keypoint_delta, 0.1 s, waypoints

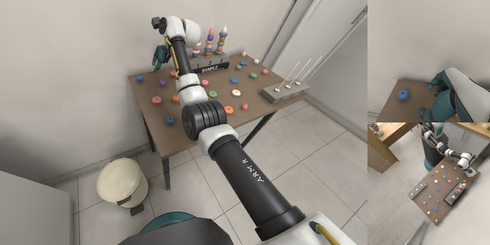R -111 333 584, -49 86 -14, -27 0 96, 28, tips 15 17 124, 15 76 125, 7 44 74, -10 40 66, -21 39 59. Base. Head -14 37. Camera 409, 5 79 61, 100 -7 0

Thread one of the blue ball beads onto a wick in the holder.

R457512498502500499501500489t499500500i500500500m500500500r500500500l500500500 B500500500
